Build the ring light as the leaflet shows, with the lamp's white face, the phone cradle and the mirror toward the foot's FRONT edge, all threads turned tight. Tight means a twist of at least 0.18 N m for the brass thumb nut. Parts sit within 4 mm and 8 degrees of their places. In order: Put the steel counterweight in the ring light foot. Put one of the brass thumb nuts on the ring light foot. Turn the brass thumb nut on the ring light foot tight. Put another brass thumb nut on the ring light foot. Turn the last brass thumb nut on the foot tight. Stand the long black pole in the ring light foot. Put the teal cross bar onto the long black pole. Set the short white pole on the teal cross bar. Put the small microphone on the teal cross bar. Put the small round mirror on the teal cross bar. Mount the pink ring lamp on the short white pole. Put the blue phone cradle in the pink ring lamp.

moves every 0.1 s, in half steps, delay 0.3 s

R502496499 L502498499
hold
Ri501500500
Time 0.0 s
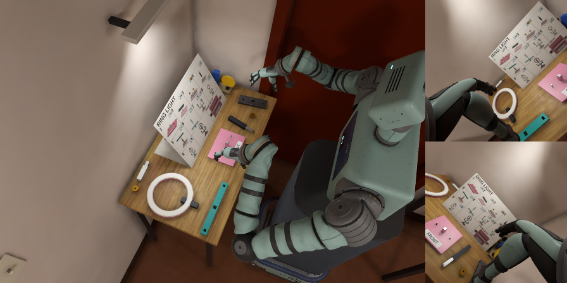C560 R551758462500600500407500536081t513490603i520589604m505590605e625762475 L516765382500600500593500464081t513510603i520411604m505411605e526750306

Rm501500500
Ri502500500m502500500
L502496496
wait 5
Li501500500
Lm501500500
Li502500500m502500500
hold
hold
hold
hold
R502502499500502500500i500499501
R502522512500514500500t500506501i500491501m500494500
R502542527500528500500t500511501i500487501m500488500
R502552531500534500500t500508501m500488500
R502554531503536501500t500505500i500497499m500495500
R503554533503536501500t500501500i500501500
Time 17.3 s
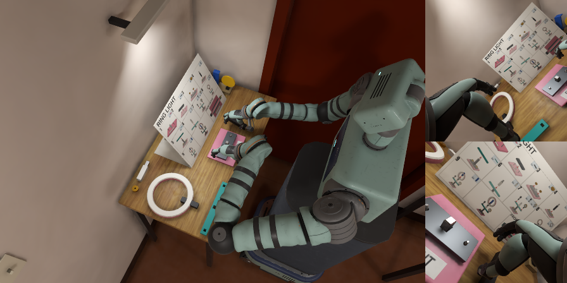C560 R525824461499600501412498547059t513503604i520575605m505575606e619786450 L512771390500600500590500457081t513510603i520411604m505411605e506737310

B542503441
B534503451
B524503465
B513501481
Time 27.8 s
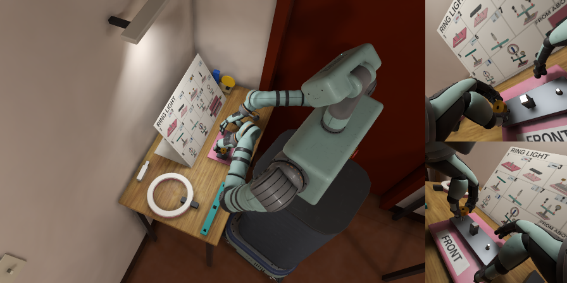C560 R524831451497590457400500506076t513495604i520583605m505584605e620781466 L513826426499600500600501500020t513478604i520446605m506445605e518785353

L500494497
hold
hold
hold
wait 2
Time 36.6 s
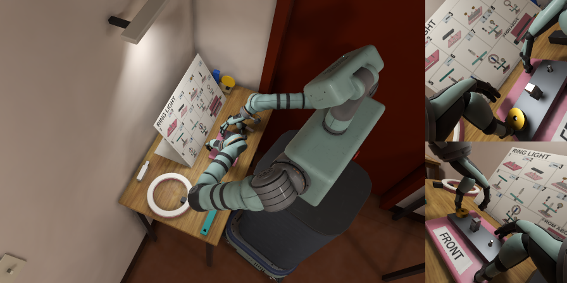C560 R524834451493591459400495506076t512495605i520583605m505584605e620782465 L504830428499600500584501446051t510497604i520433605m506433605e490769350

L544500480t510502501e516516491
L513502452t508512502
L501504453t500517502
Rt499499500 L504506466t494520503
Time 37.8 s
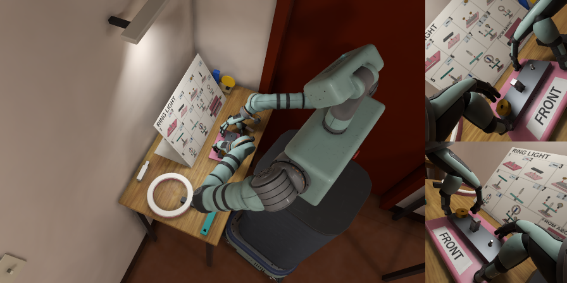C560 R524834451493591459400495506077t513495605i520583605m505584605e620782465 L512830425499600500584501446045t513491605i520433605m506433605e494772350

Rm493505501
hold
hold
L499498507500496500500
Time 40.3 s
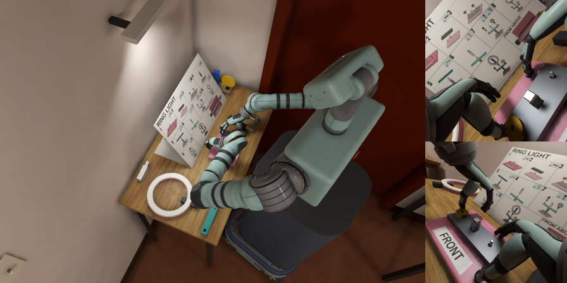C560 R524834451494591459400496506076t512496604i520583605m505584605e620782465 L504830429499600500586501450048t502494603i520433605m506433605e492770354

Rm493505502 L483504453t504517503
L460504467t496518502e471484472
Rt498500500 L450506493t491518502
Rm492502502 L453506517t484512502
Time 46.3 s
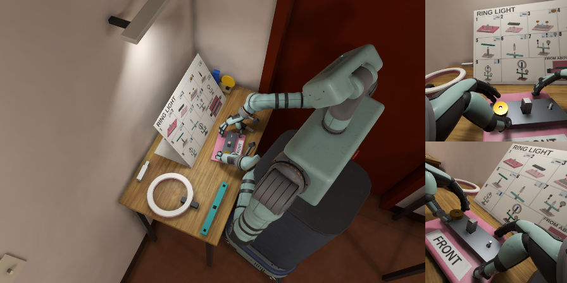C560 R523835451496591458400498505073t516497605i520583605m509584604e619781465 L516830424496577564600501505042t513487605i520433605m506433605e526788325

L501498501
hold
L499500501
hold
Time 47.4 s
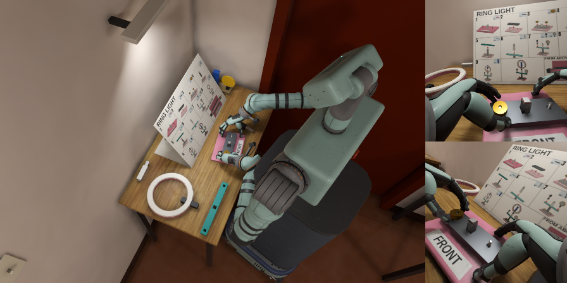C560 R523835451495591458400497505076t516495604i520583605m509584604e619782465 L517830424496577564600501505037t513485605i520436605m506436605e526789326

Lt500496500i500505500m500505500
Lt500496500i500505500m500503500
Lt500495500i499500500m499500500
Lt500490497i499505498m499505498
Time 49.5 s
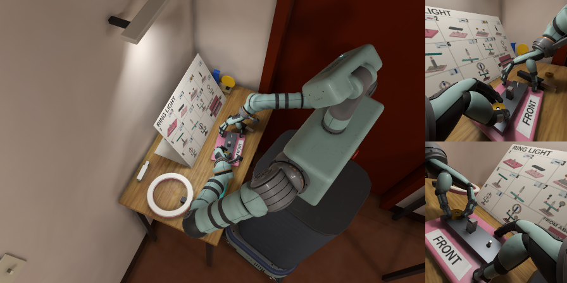C560 R523835451495591458400497506076t516495604i520583605m510584604e619782465 L517830425549577540562502421014t518474604i520449604m505445604e484764329

Lt498481492i498509497
Lt496489496i499503499m499509497
Lt494506500i501490501m500498499
Lt493518502i502482502m500490500
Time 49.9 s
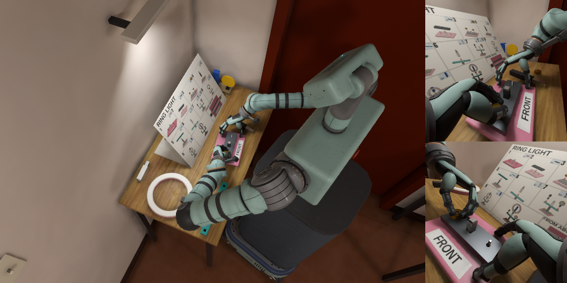C560 R523835451495591458400497505075t516496604i520583605m510585604e619782465 L517830425554577535554500416008t519468602i520452604m506444605e481761332

Lt492521502i502480502m500489500
Lt491523502i501481502m500490501
Lt489522501i499493500m500496500
Li499499500
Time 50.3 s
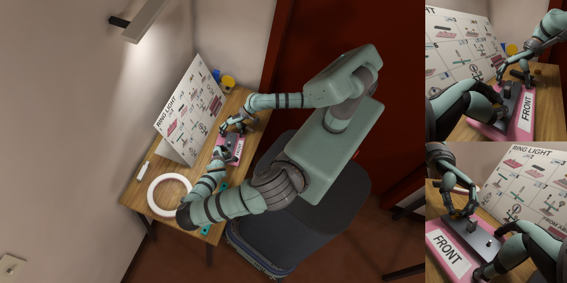C560 R523835451495591458400497505075t516496604i520583605m510585604e619782465 L517830425554577535554500416013t520470602i520448604m505442605e481760331

Lt499501500
Lt502495500i500502500
hold
Lt502496500m500500501
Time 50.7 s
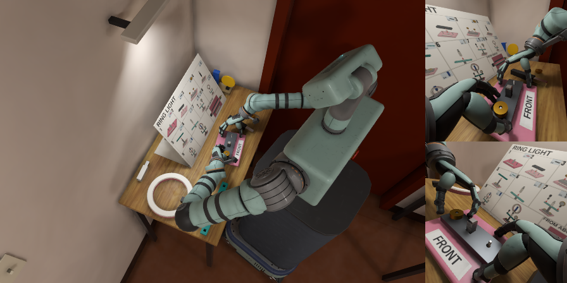C560 R523835451495591458400497506076t516495604i520583605m509584604e619782465 L516830424554577535555500416048t510493604i520432605m505434605e481760331

hold
hold
hold
hold
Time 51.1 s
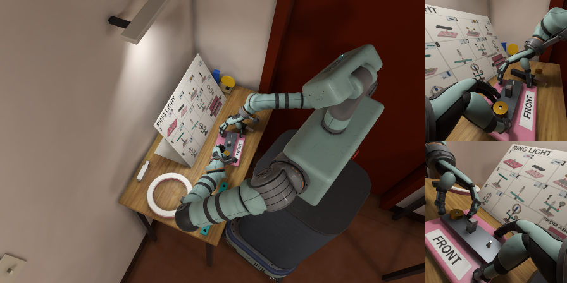C560 R523835451495591458400497506076t516495604i520583605m509584604e619782465 L516830424553577535555500416042t512488604i520434605m506434605e481760331

L501500501500494500500
L504500498500462500500
L507500498500428500500e590584444
L507500495500412500500
L507500495500406500500m499500500e653600473
L505500497500404500500e671588500
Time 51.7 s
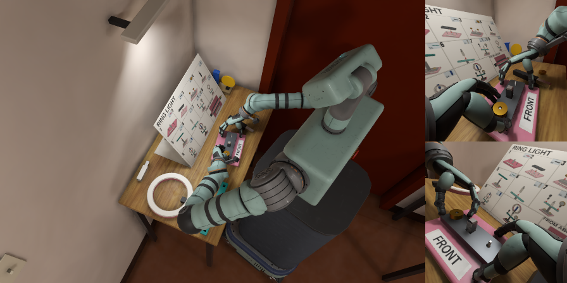C560 R523835451495591458400497506076t516495604i520583605m510584604e619782465 L516830425549577541564501423042t512488604i520434605m506434605e485764328

L506498500500412500500
L503498500499444501500
L499500499500478503500
Lm500502499
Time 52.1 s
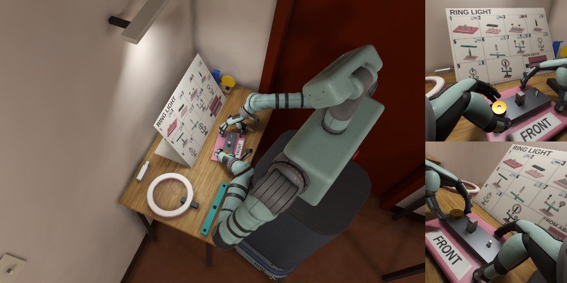C560 R523835451495591458400497506076t516495604i520583605m509584604e619781465 L517830424513576563598500480042t513488604i520434605m505434606e516785322

L497500500500498500500
Lm500502499
Lt500497500i500503500m500501500
Lt500495500i500505500
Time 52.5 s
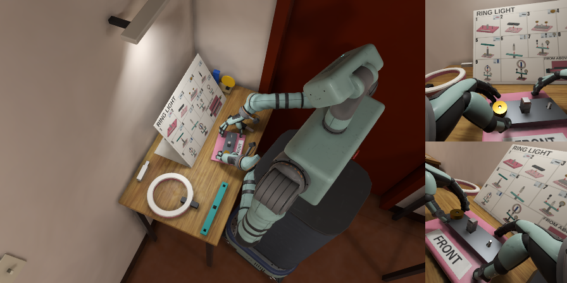C560 R523835451495591458400497506075t516496604i520583605m509585604e619781465 L517830424497576565600500505042t513488604i520434605m505433606e530789324

Li500505500m500501500
Lt500496500i500505500m500501500
Lt500496500i500505500
Li500505500
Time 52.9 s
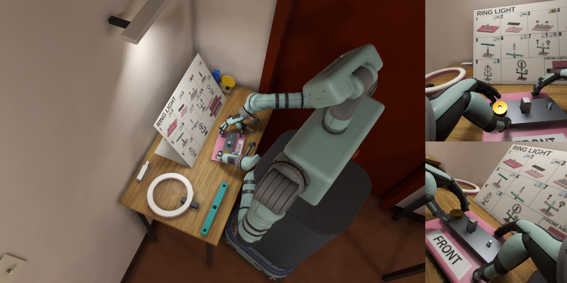C560 R523835451495591458400497506076t516495604i520583605m509584604e619781465 L517830424496576564600500505039t513486604i520436605m505433605e530789325

Lt500497500i500505500
Lt500497500i500505500
Lt500497500i499500500
L500498500t500496500
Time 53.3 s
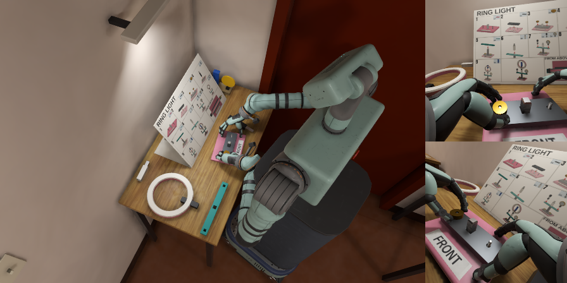C560 R523835451495591458400497506076t516495604i520583605m509584604e619781465 L517830424496576564600501505032t513481604i520442605m505433605e530789325

Lt500496499i499504499m500503499
Lt501486496i499511497m500509498
Lt502477492i498516495m500514496
Lt502475491i498516495m500516496
Lt502475490i498516495m499516495
Li498517495m499512497
Lt503475490i497518494
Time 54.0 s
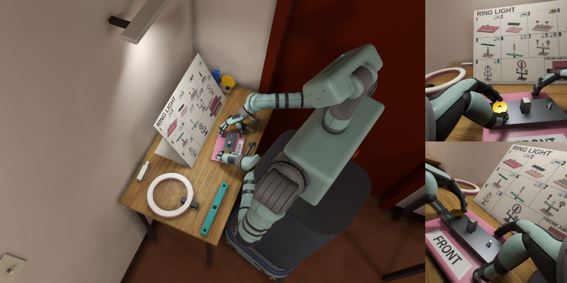C560 R523835451495591458400497506076t516495604i520583605m509584604e619781465 L517830424496576564600501505026t513477604i520445605m506433605e530789325

Lt503475490i498512496
hold
L496502499499506499500
L492502501499540499500i497510496m500509497e417476479
L489502501499576499500
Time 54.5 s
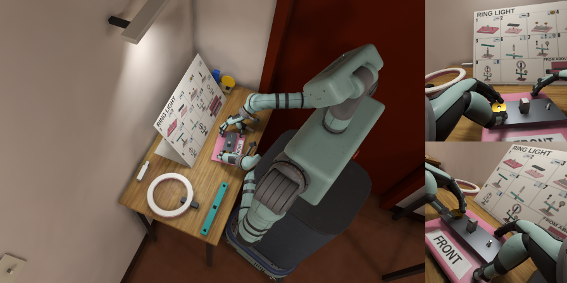C560 R523835451495591458400497506075t516496604i520583605m509585604e619781465 L517830424496576565600501505017t512475604i520450605m505441604e531789325

L487502502499590499500e326422488
L488502505499594499500e334404515
L489504506497594497500e354394541
L489504506497588497500e383398562
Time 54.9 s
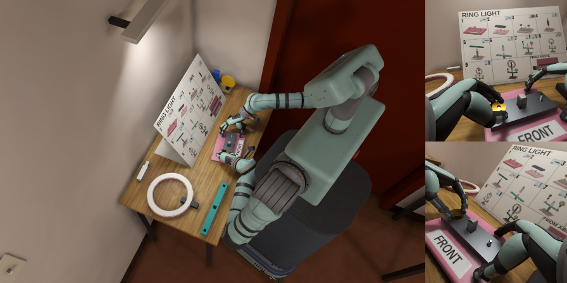C560 R524835451495591458400497506075t516496604i520583605m509585604e619781465 L517830424514577563597502477017t513475604i521450604m504441604e515784321

L490504502497554500500t498480491i498512496m500509497e433434548
L491504498497520500500e476474518
Le493492505
hold
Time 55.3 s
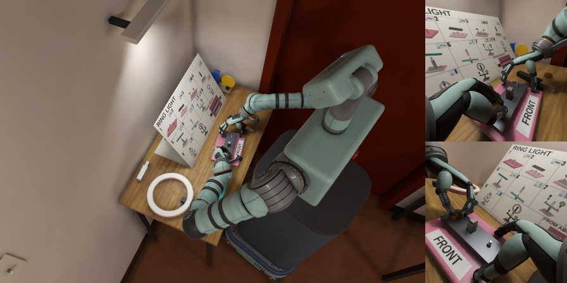C560 R523835451495591458400497506076t515495604i520583605m509584604e619781465 L517830425551576540561501421008t519468602i519453603m505443603e484764329

hold
Lt497482492i498508497
Lt496490496i499502499m500503500
Lt493506501i500490502m501495502
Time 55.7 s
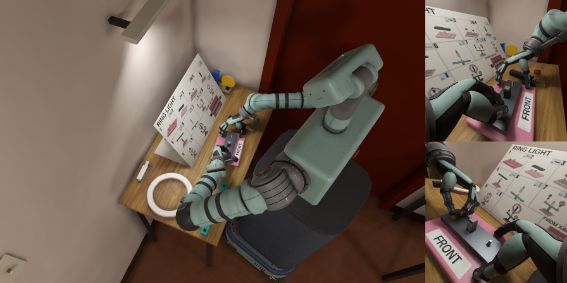C560 R523835451495591458400497505075t516496604i520583605m510585604e619781465 L517830425554577535554501416006t520468603i520455603m505444603e481760331

Lt493518502i500481502m501490503
Lt492521502i500479502m501490502
L496504499t491523501i500480501m500492501
Lt489523501i500491500m500497500
Li500498500
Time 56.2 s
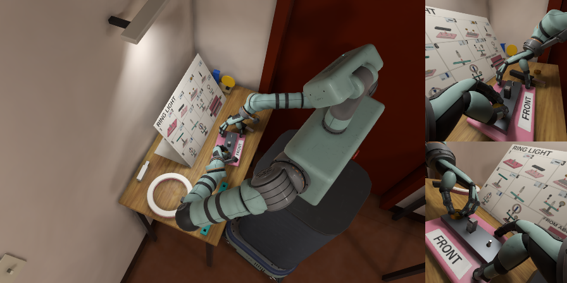C560 R523835451495591458400497506075t516496604i520583605m509585604e619781465 L516830425554577535554501416017t520471603i520445605m505438605e481760331

Lt499501500i500502500
Lt502495500
hold
Lt502496500
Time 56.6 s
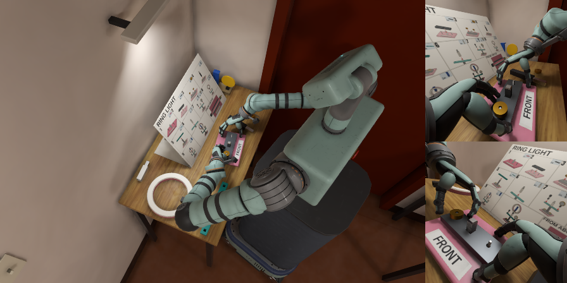C560 R523835451495591458400497506076t516495604i520583605m509584604e619782465 L516830424554577535554501416049t510494604i520432605m506433605e481760331

Lm500501500
hold
L500500500500494500500
L504500498500462500500
L505500497500426500500e592586442
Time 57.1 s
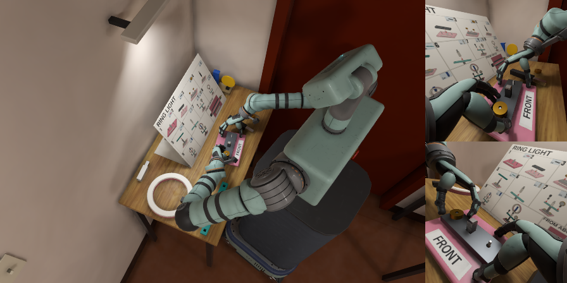C560 R523835451495591458400497506076t516495604i520583605m509584604e619781465 L516830424554577535554501416042t512488604i520434605m506433605e481760331

L505498494500410500500m499500500
L505498494501406499500e654600471
L505498497500406500500e671588500
L506500500499410501500
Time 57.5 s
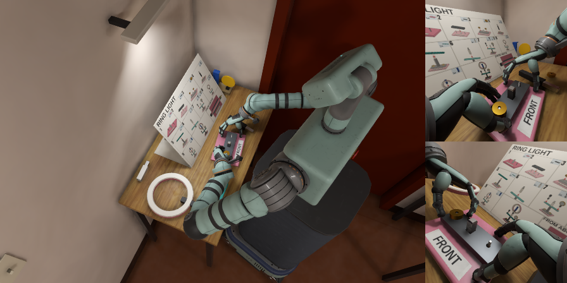C560 R523835451495591458400497506076t516495604i520583605m509584604e619782465 L517830425542577548575500434041t512488604i520434605m506434605e491769324

L503500500500444503500
L501498499501478501500
L499498499500494500500
Lm500501500
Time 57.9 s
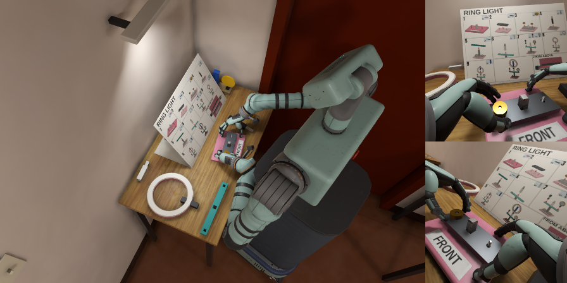C560 R523835451495591458400497506076t516495604i520583605m509584604e619781465 L517830424503577564600500495042t512488604i520434605m505434605e525788323

Lt500497500i500503500m500503500
Lt500495500i500505500m500505500
Li500505500
Lt500496500i500505500m500505500
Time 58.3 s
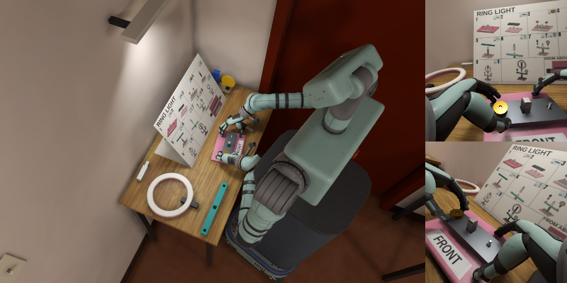C560 R523835451495591458400497506076t516496604i520583605m509585604e619781465 L517830424497577564600500505041t512488604i520434605m505434605e531789324

Lt500496500i500505500m500505500
Li500505500m500505500
Lt500496500i500505500m500505500
L499500501t500496500i500505500m501500500
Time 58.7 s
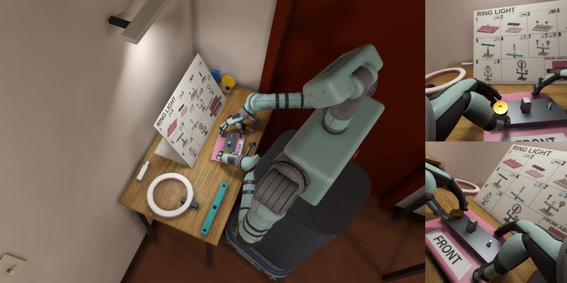C560 R523835451495591458400497506076t516496604i520583605m509585604e619781465 L517830424497577564600501505032t513483604i520439605m505439605e531789324

L499500501t500496500i500500499
Lt500496499i499503499m500503499
Lt501486496i499508498m499509497
Lt502477492i498514496m499514495
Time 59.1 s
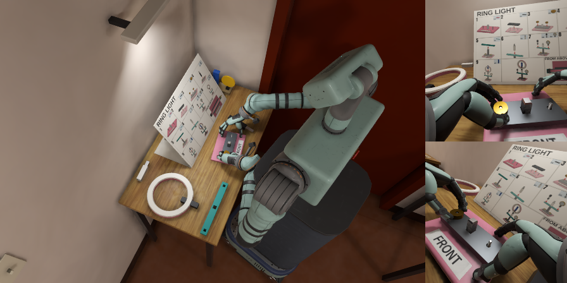C560 R523835451495591458400497506076t516496604i520583605m509585604e619781465 L517830424496577564600501505025t513480604i520443606m505443606e531789324

Lt503474490i498515495m499515494
Lt503474490i498515495
Li498513496
Li498510497m500515494
hold
L496502502499506499500e479496497
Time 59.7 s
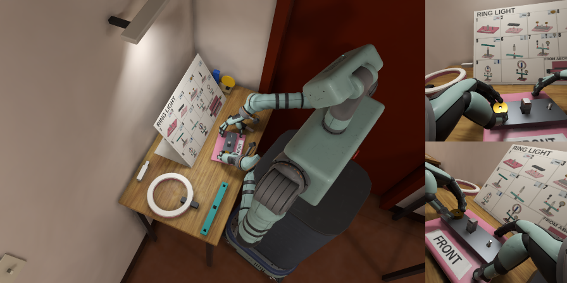C560 R523835451495591458400497506076t516496604i520583605m509585604e619781465 L517830424496576564600501505019t512477604i520448604m505444605e531789324

L495502503499540499500e415476481
L490502505499574499500
L489502506500590497500e332422490
L492502509500594497500e335404517
L494504510499594499500e355396545
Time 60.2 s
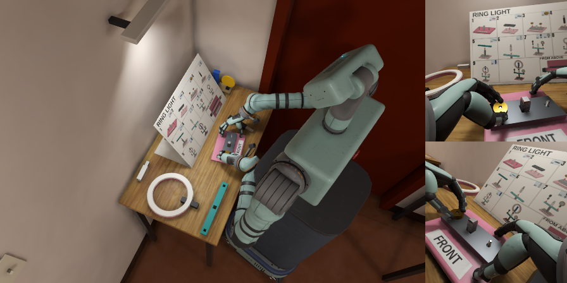C560 R523835451495591458400497506075t516496604i520583605m509585604e619781465 L517830424504577564600501492018t512477604i520449604m504444605e523787322

L496504510497588497500t498477491i498512496m501514495
L500504506496556499500
hold
hold
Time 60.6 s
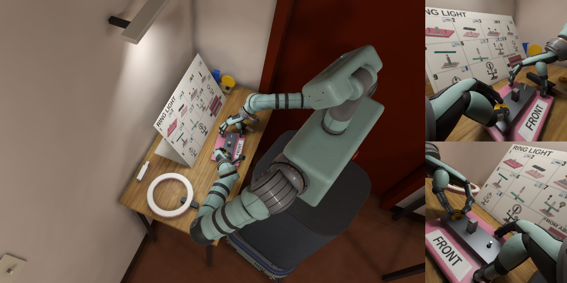C560 R523835451495591459400497506076t515495604i520583605m509584604e619781465 L516830424539576551578502438013t519473603i520449604m504446604e489768325

hold
Lt497479491i498508497m500509496
Lt495492497i499498500m501501499
Lt493508500i501488501m501490501
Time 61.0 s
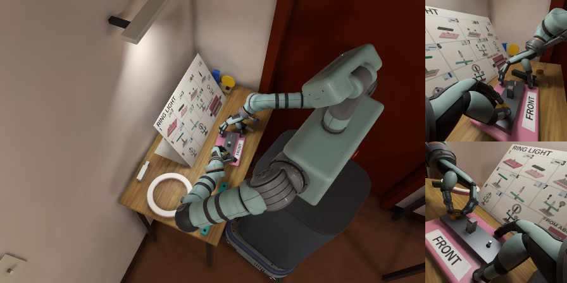C560 R523835451495591458400497506076t516495604i520583605m510584604e619781465 L515830424553577536555501416012t522474604i520451604m504448604e481760330

L506504500t492514500i501484501m501487501
L504504501t490517501i501483502m501486501
Lt489518501i500489501m501493500
Lt488519501i499497500
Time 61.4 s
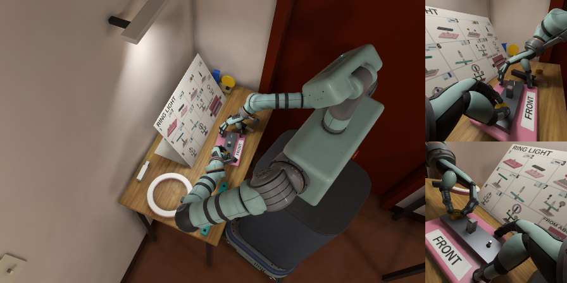C560 R523835451495591458400497506076t516495604i520583605m509584604e619781465 L516830424553577535555501416015t520473603i520447604m505443605e481760330

Lt497505500
Lt501498501i500502500m500501501
Lt503495500i500501500
hold
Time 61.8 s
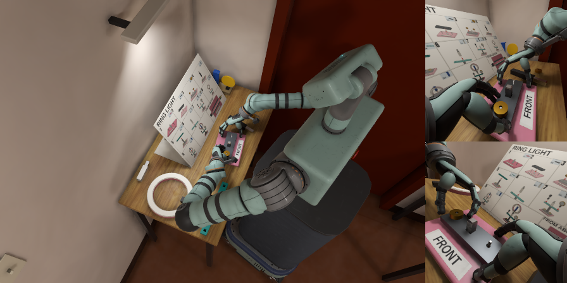C560 R523835451495591458400497506076t516495604i520583605m509584604e619781465 L516830424554577535554500416046t510491604i520433605m506434605e481760331

Lt502498500m499501500
R504506498 L500486500
R504486498 L500464500
R504462501 L500456500499496501500
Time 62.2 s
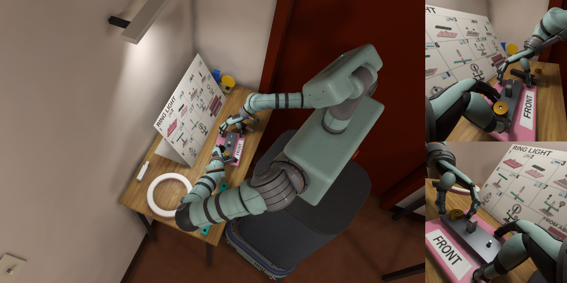C560 R523835451495591458400497506076t516495604i520583605m509584604e619781465 L516830424554577535554500416041t512488604i520434605m506434606e481760331

R507442507503498497500t499499500i500501500m499499500 L501464496495488506500
R522446520508496500500 L505480491492482509500
R542466537518492500500 L505492491489476512500e507512501
R554484553524488500500 L504500493488474513500
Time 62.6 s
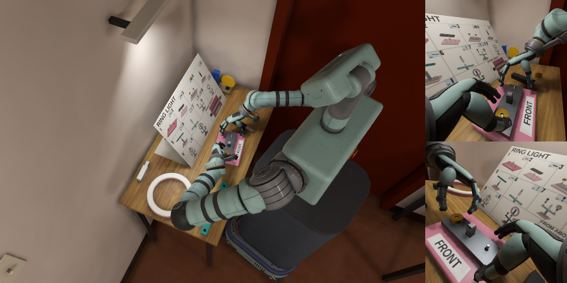C560 R524830452497591459400500505075t513496604i520583605m505583605e620781466 L515824424552578535556500417040t513487604i520434605m505435605e479757330

R559494563526486501500 L504500496487474515500
R562498566528486501500 L504500498487474515500
R563500564528486501500e552472517 L504502496488472513500m500499500
R557504559527488500500 L504500496491478510500
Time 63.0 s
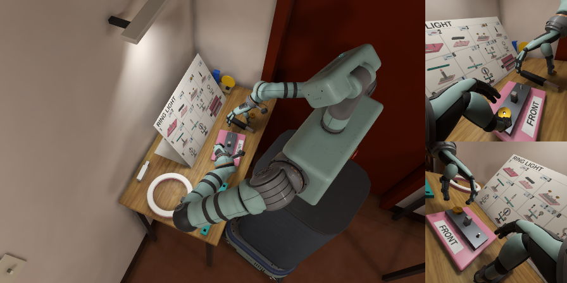C560 R533824462499596472400499498076t513495604i520584605m506583605e628776473 L516823423538585536570499429040t513487604i520434605m505435605e480758330

R550510549524490500500
R536520538518492500500
R521530521510494501500
R512528511506498500500
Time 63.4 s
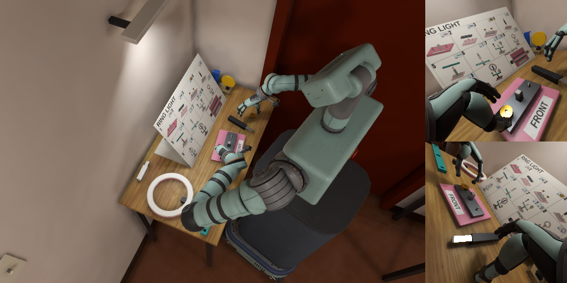C560 R546825476500600493401499488076t513495604i520584605m506583605e639770477 L516823422525590535581500442041t513487605i520434605m505434605e486766332

hold
hold
hold
hold
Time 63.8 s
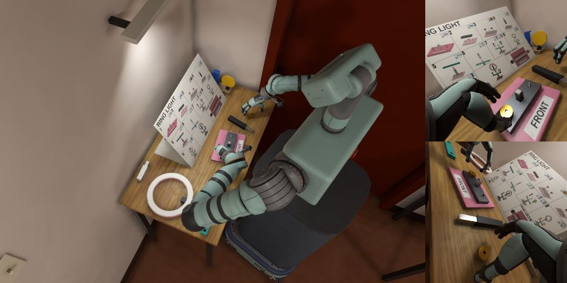C560 R550830481500600500401500485076t513495604i520584605m506583605e643768477 L516823422525591535581500442041t513487605i520434605m505434605e486766332

hold
L501496496
hold
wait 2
R500514497t500507500i500494500m500494500
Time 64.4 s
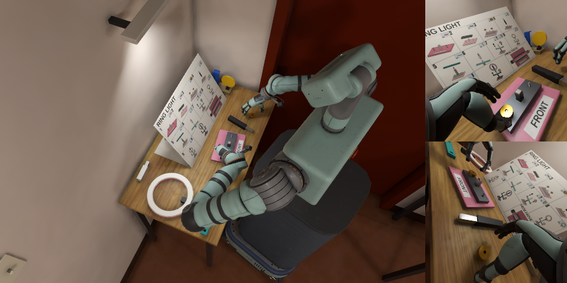C560 R550830481500600500401500485076t513495604i520584605m506583605e643769477 L516823422525591535581500442041t513487605i520434605m505434605e486766332

R497530497t500512500i500489500m500488500
R499532499t500513500i500489500m500488500
R501524499t500512500i500489500m500488500
R503512497t500505500i500498500m500498500
Rt501516499i499493500m500493499
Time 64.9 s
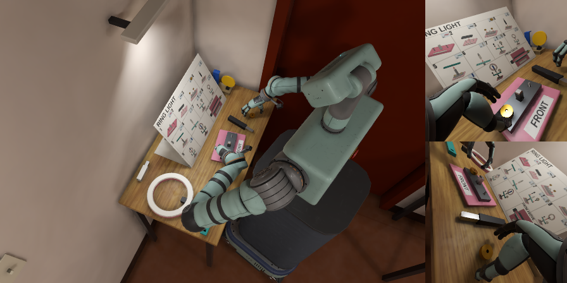C560 R550834481500600500401500485066t513500604i520578606m506578605e642770476 L516823422525591535581500442041t513487605i520434605m505434605e486766332

R501498499t500503500i500497500m500497500
Rt500509499i500495499m500494499
Rt499499501i501498500m500499501
Rt500503500i500495500m500496500
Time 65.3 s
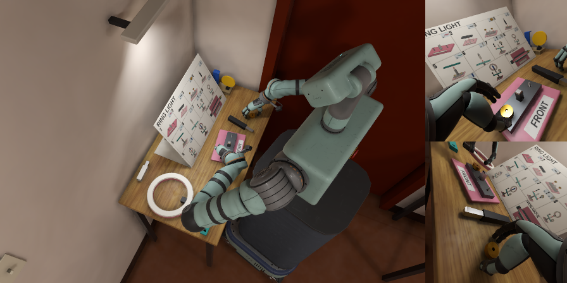C560 R550838481500600500401500485046t513511604i520570606m505569605e641771475 L516823422525591535581500442041t513487605i520434605m505434605e486766332

Rt500502500i500495500m500496500
Rt500504500i500495500m500495500
Rt500504500i500495500m500496500
Ri500495500m500496500
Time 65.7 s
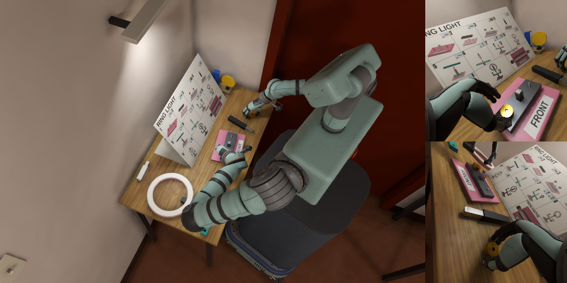C560 R550838481500600500401500485034t513517605i520564605m505564605e641771475 L516823422525591535581500442041t513487605i520434605m505434605e486766332

Rt500504500i500495500m500495500
Rt500504500i500495500
Rt499500500i500499500m500501500
Rt500506498i499498499m500499499
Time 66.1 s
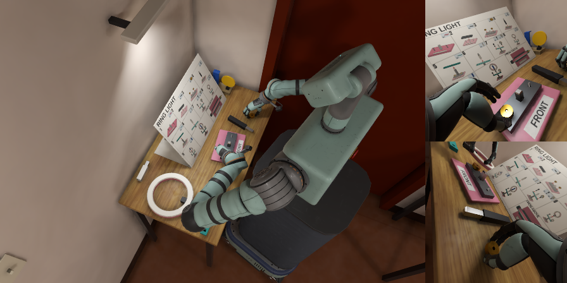C560 R550838481500600500401500485025t513521605i520558605m505559605e641771475 L516823422525591535581500442041t513487605i520434605m505434605e486766332

Rt501513496i499495498m500496498
Rt502517495i499492498m500492498
Rt502515496
Ri499491498m499492498
hold
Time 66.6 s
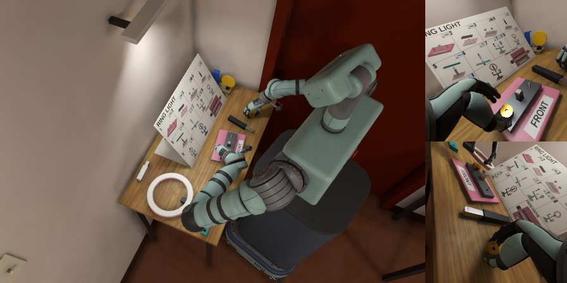C560 R550838481500600500401500485022t513523604i520557605m505558605e641771475 L516823422525591535581500442041t513487605i520434605m505434605e486766332

hold
R497474495500498500500 L501522499t500506500i500494500m500495500
R491452486 L501540499500498500500t500511500i500489500m500489500e512512508
R475444467500496500500 L501528499t500516500i500485500m500484500
